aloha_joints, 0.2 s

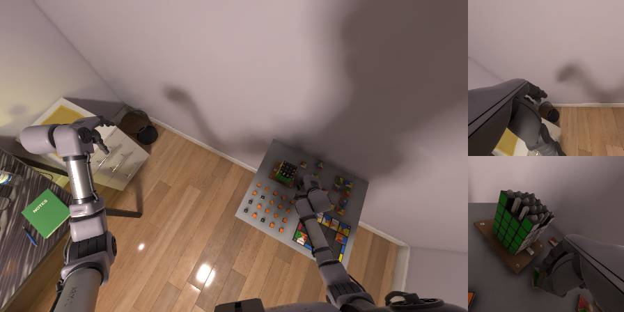R joints -16 11 83 -11 -33 34, 356 -382 24, 0 0 -100, 93 -36 0, 7, tips 15 34 124, 21 57 125, 5 56 125, -11 40 66, -27 38 59. L joints 25 25 93 25 -81 1, 592 425 338, 0 0 -100, -100 0 0, 96, tips 15 12 123, 26 -105 124, 5 -106 125, -16 -106 122, -40 -102 103. Torso joints 719. Base. Camera 215 -8 946, 36 -5 -93, -14 -99 0
[0.442, 0.441, 1.615, 0.437, -1.407, 0.019, 1.00, 0.015, 0.012, 0.123, 0.026, -0.105, 0.124, 0.005, -0.106, 0.125, -0.016, -0.106, 0.122, -0.040, -0.102, 0.103, -0.286, 0.187, 1.442, -0.184, -0.572, 0.599, 0.08, 0.015, 0.034, 0.124, 0.021, 0.057, 0.125, 0.005, 0.056, 0.125, -0.011, 0.040, 0.066, -0.027, 0.038, 0.059, 0.719, 0.000, 0.000, 0.000]

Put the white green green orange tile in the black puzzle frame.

[0.443, 0.441, 1.615, 0.437, -1.407, 0.019, 1.00, 0.015, 0.012, 0.123, 0.026, -0.105, 0.124, 0.005, -0.106, 0.125, -0.016, -0.106, 0.122, -0.040, -0.102, 0.103, -0.286, 0.187, 1.442, -0.184, -0.572, 0.598, 0.00, 0.015, 0.033, 0.124, 0.021, 0.058, 0.125, 0.005, 0.051, 0.125, -0.011, 0.040, 0.066, -0.027, 0.038, 0.058, 0.719, 0.000, 0.000, 0.000]
